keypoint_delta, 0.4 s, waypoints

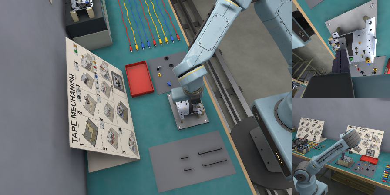R 102 715 404, 17 98 3, -98 18 -6, 0. Camera 791, -10 85 51, 99 12 0

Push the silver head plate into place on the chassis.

R523492505456507491465500492
